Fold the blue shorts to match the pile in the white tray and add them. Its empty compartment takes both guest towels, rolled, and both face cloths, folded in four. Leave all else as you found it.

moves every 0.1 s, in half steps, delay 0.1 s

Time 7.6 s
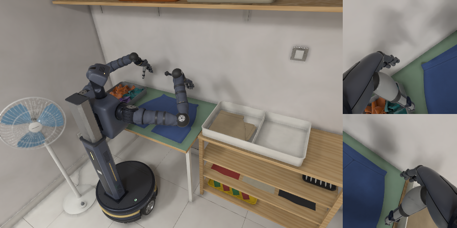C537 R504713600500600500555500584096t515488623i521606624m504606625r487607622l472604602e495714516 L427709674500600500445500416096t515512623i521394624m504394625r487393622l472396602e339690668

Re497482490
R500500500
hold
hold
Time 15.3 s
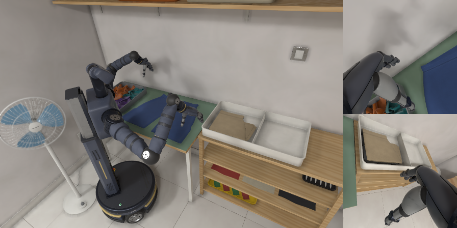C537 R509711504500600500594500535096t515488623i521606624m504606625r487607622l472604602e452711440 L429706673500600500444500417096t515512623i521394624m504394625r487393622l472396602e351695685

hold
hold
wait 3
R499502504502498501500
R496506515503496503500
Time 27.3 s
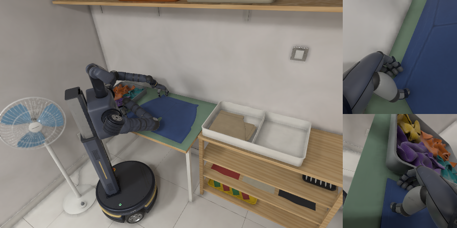C537 R371779620500600500439500579044t514517625i521576625m504576625r488577622l472579609e443746547 L453778691501600500403501478044t515483625i521425626m504423626r488423622l472421609e351712685

hold
Lt499499499
Rt501504500i500496500m500496500r500496500l500496500 Lt500494499i500504500m500504500r500504500l500504500
Rm500495500r500495500l500495500 Li500505500r500505500l500505500
Ri500496500r500495500l500495500 Lt500495500i500505500m500504500r500505500l500505500
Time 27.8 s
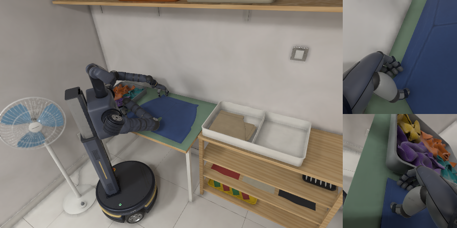C537 R371779620500600501439499579044t515517624i521575625m504576625r488576622l472578609e443746547 L453778691501600500403501477043t515482624i521425625m504424625r488424622l472422609e351712685

Rt500505500i500496500m500495500r500495500l500495500 Lt500495500i500506500m500504500r500505500l500505500
Ri500496500m500495500r500495500l500495500 L497508500i500506500m500504500r500505500l500505500
R502508501i500496500r500495500l500495500 Lt500495500i500507500m500504501r500505500l500505500
Rt500501500i500495500m500494500r500495500l500495500 Lt500495500i500505499m500504500r500505500l500505500
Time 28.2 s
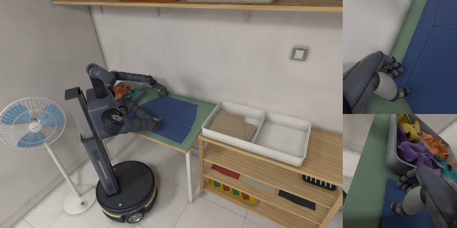C537 R371779620500600501439499579039t515518624i521571625m504573626r488569622l472571609e443746547 L453778691501600500403501478035t515479625i521427626m504429625r488431622l472429609e351712685

Rm500499500r500495500l500495500 Lt500495500i500503499m500505500r500505500l500505500
Ri500495500r500495500l500495500 Lt500494500i500502499m500506500r500505500l500505500
Ri500495500r500495500l500495500 Lt500493500m500505500r500505500l500505500
Ri500495500r500495500l500495500 Lt500493500m500506500r500505500l500505500
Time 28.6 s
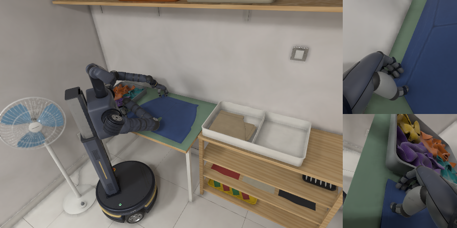C537 R371779620500600501439499579037t515517624i521566626m504572626r488562622l472564609e443746547 L453778691501600500403501478028t515475625i521429625m504435626r488438622l472436609e351712685

R503508500i500493500r500494500l500495500 Lt500497499m500506499r500505500l500505500
Rt501509499i500494498m500497499r500502500l500502500 Lm500506499r500505500l500505500
Rt502526495i500486495m500493498r500503500 Lm500506499r500506500l500505500
Rt504539487i499479491m500489496r500503500l500503500 Lm500506499r500506500l500506500
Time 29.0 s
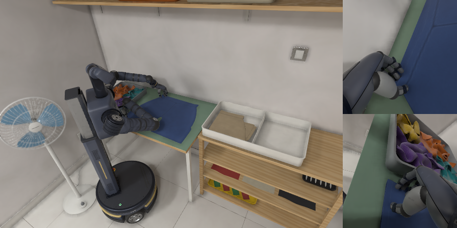C537 R371778621500600501439499579034t515518624i521564626m504571625r488557622l472560609e443746547 L453778691501600500403501478025t515474625i521430625m504440626r488443622l472442609e351712685

Rt504538485i499479492m500489497r500499500l500499500 L499506502r500506499l501506500
Ri499484494m500491498r500497500l501496500 Lm500506500r500507499l501506500
R503506500t503523489i499483494m501492499r500496500l501496500 L499508502r500506499
R503508500t504524488i498482493m501492498r500496500l500495500 Li500499500m500506499
